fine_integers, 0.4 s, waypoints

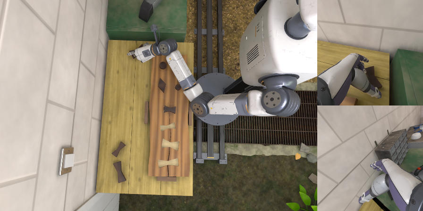R 538 -251 1279, 82 35 -45, 40 -92 1, 96, tips 15 -12 123, 21 106 124, 4 106 125, -13 107 122, -28 104 102. L 610 -120 910, 31 -51 -81, -85 -53 1, 72, tips 15 12 123, 15 -106 123, 6 -44 74, -10 -40 66, -21 -40 59. Base. Camera 492 375 1974, 0 -17 -98, -100 -3 1
53784,-25085,127937,-24570,-5162,-15140,9600,1496,-1204,12306,2111,10565,12424,395,10633,12532,-1254,10669,12162,-2814,10437,10222,60967,-11966,91047,23811,-13232,7774,7169,1480,1189,12304,1498,-10566,12344,610,-4396,7401,-969,-4038,6595,-2142,-3952,5948,0,0,0

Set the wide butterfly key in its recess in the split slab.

53737,-25071,127950,-24561,-5171,-15141,9600,1492,-1200,12307,2113,10562,12425,393,10631,12533,-1256,10665,12164,-2815,10434,10224,61216,-12022,88859,23914,-13138,7794,7190,1482,1198,12350,1493,-10598,12418,586,-4408,7349,-970,-4043,6581,-2107,-3959,5897,4,-9,-2
